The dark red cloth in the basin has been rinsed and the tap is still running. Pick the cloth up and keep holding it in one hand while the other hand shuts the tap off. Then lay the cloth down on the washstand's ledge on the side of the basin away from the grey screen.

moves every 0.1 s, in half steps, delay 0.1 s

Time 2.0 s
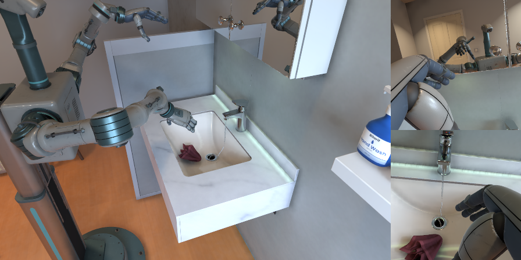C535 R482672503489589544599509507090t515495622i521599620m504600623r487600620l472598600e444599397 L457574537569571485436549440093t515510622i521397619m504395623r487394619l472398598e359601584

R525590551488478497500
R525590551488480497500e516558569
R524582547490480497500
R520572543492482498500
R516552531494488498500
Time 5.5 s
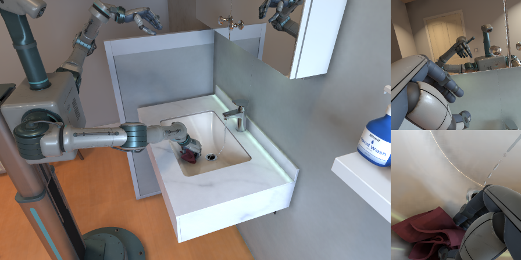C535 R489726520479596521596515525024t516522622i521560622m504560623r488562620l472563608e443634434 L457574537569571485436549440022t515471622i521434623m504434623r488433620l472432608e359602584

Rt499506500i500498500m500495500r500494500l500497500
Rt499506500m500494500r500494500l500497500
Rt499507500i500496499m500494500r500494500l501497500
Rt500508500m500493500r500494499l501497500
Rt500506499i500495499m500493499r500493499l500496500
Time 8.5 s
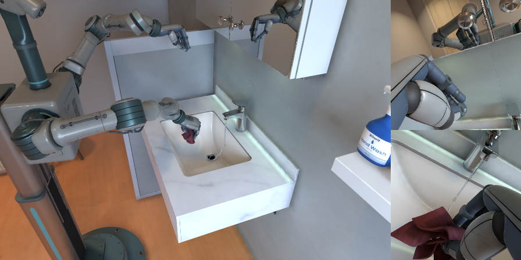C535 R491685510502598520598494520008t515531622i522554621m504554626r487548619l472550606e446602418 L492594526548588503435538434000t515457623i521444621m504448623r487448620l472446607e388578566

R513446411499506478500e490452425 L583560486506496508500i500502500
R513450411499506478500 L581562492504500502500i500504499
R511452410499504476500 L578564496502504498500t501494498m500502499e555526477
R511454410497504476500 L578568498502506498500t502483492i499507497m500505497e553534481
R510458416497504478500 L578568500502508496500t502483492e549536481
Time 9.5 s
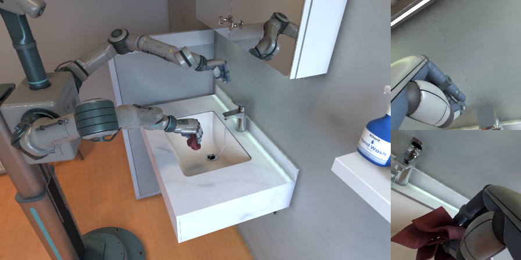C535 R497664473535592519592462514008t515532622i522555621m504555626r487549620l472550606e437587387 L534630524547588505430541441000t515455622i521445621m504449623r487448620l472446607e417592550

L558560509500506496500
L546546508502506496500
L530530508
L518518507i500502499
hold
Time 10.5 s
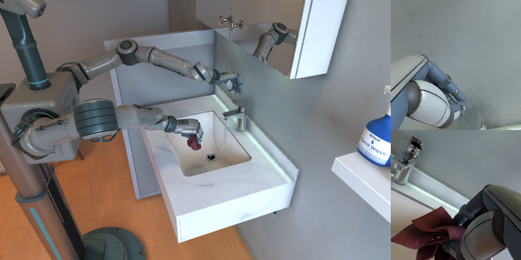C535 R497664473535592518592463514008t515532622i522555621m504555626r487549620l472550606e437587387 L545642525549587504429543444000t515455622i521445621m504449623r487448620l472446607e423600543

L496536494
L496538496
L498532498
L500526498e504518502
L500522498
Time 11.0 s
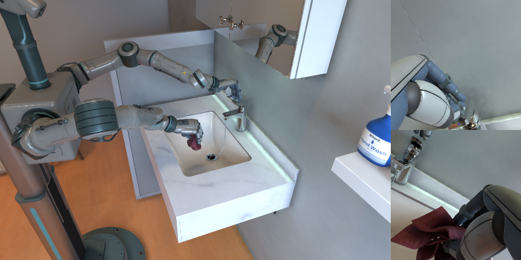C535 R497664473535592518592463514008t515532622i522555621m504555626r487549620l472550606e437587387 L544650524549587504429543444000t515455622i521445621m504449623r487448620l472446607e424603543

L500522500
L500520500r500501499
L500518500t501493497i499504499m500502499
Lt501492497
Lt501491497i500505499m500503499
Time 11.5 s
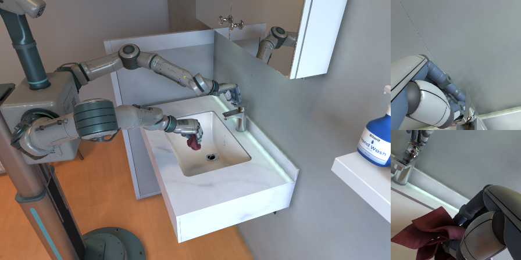C535 R497664473535592518592463514008t515532622i522555621m504555626r487549620l472550606e437587387 L544654524549587505429543444000t515455621i521445621m504449623r488449619l472446607e424605543

Lt501490496i500506498
Lt502489495m500503498
Lt502488495i499507498m500504498
R504500496 L500500502t502487494i499507498
R511500483498500498500 L500478500t501492496i499506498m501503499r500499500
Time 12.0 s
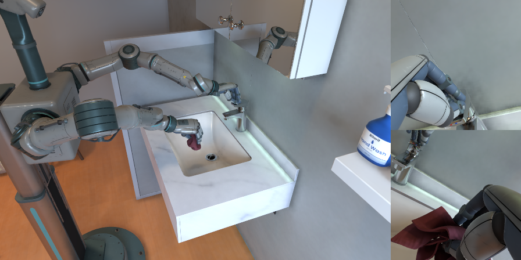C535 R497664473535592518592463514008t515532622i522555621m504555626r487549620l472550606e437587387 L544653524549587505429543444000t515453621i521445621m504449623r488449619l472446607e424605543

R522500463498502498500 L490452499t501497499i500502500m501501500r500498501l500499500
R535498436496502498500 L460436496t500513503i501488502m500488503r499484504l498491501
R545498416496502498500e479512443 L430440494t499539504i501465502m499467504r499463505l495469499
R547498410496502496500e475518439 L410458493t500552500i500455497m500450499r500455501l498460494e447464561
R551502409496502496500e475518445 L400478495t500541497r501465497l501469492e443474563
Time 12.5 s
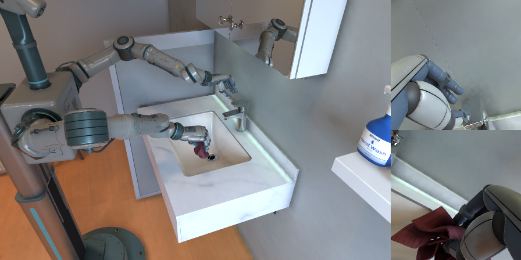C535 R508664453537592514591461514008t515532622i522555621m504555626r487549620l472550606e432589375 L528640523550587504429543444075t515497625i522406622m504408626r487407623l469411605e416595553

R555508409494504498500e478518455 L396488494i499483496r501482496e441480559
R555520415494504498500e486522465 L396488495t501508498m500493498r501492497l502492496
R549546437494502496500e505534484 L400488493l501495497
R542568460494502496500e522544503 L412490493t500501500
R531580486 L438494497
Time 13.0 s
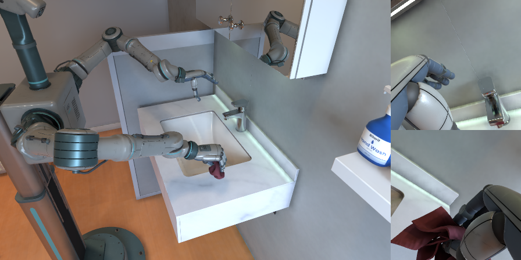C535 R521675435539591509591460514008t515532622i522555621m504555626r487549620l472550606e431597369 L503636522550587504429543444093t515510622i521396619m504395623r488395620l472399599e401591566

R522576501496502498500 L464498500
R514562505 L484500499
R506544502 L496500500
R502522502
R500506502
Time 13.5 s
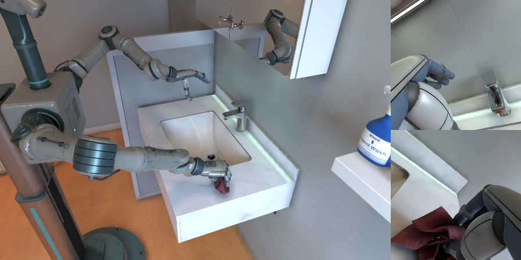C535 R524688436540591507590459513008t515532622i522555621m504555626r487549620l472550606e437605373 L500636522549587504429543444093t515510622i521396619m504395623r488394620l472399599e398591568

hold
hold
hold
Rt506543475i496474487m502480489r500499500
Rt504529486i498487495m500494496r499509502l497509502
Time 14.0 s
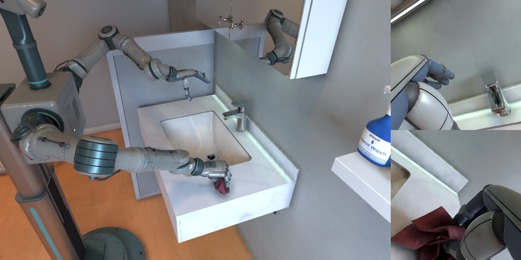C535 R524688436540591507590459513008t515533622i522555621m503556626r487549620l472550606e437605374 L500636522549587504429543444093t515510622i521396619m504395623r488394620l472399599e398591568

Rt501502499i499511502m500513498r499522502l497520502
Rt500482500i499524502m501523497r500529500l500526501
Rt500477500i498522501m501523497r501523498l502522499
Rt500477499i499519499m501516497l502514498
Rt500491500i500507500m501506499r501506499l502508498
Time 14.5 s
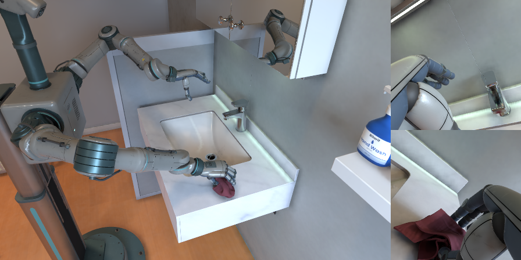C535 R524688436540591507590459513054t515513622i521581623m504582623r487581620l471580607e437605373 L500636522549587504429543444093t515510622i521396619m504395623r488394620l472399599e398591568

Rt500499500i500502500m500501500l501504499
Rt500503500
Rt500502500m500499500
hold
hold
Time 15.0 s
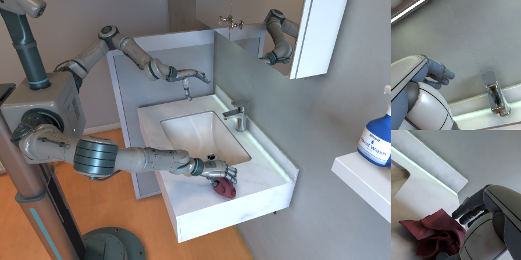C535 R524688436540591507590459513055t515513622i521583623m504583623r488583620l472584606e437605373 L500636522549587504429543444093t515510622i521396619m504395623r488394620l472399599e398591568

R500494500
R500470500
R498444500t500492500i500508499m500508500r500508500l500507498
R486418497t500480500i500519497m500520500r500520500l499516494e471458476
R472404495t500479500i500519496m500521500l500514494
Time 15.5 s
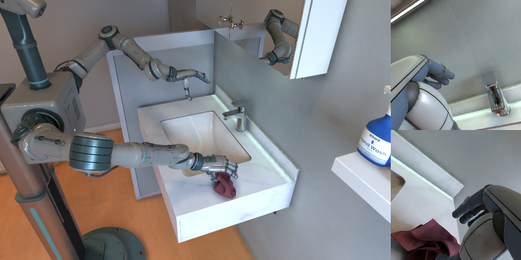C535 R522674436541591507590459513082t515499622i521596621m504596623r487597620l472595602e433599371 L500636522549587504429543444093t515510622i521396619m504395623r488394620l472399599e398591568

R452404491l500510495
R439416489m500505500r500504500
R429424486r500503500
R429434488
R444450491e450490465
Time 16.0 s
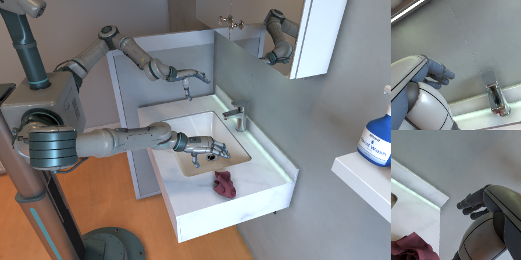C535 R505653433541591507590458514093t515490622i521604619m504605623r487606620l472602598e417587360 L500636522549587504429543444093t515510622i521396619m504395623r488394620l472399599e398591568

R464468494e467500476
R484488495e485500489
Re496498498
hold
hold
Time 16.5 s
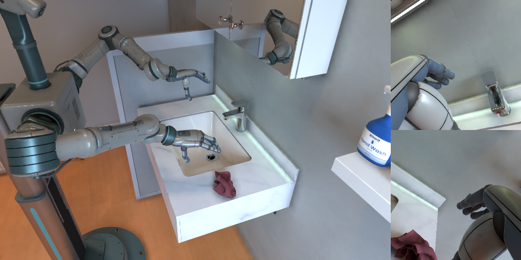C535 R501650432540591507590459514093t515490622i521604619m504605623r487606620l472602598e413587357 L500636522549587504429543444093t515510622i521396619m504395623r488394620l472399599e398591568

R500500500502500500500
hold
hold
hold
hold
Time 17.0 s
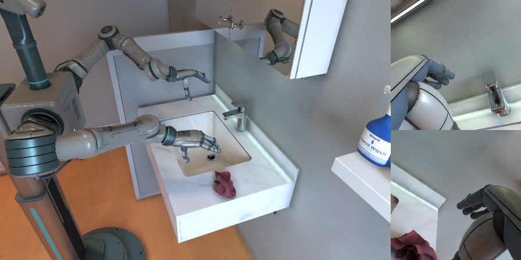C535 R501650432540591508590459513093t515490622i521604619m504605623r487606620l472602598e413588357 L500636522549587504429543444093t515510622i521396619m504395623r488394620l472399599e398591568

hold
hold
hold
hold
hold
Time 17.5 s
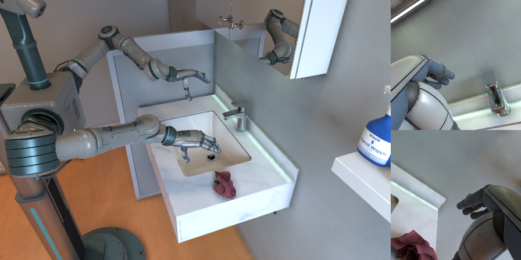C535 R501650432540591508590459513093t515490622i521604619m504605623r487606620l472602598e413588357 L500636522549587504429543444093t515510622i521396619m504395623r488394620l472399599e398591568

hold
hold
hold
hold
hold
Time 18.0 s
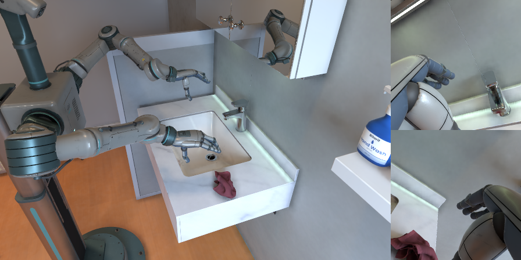C535 R501650432540591508590459513093t515490622i521604619m504605623r487606620l472602598e413588357 L500636522549587504429543444093t515510622i521396619m504395623r488394620l472399599e398591568

done
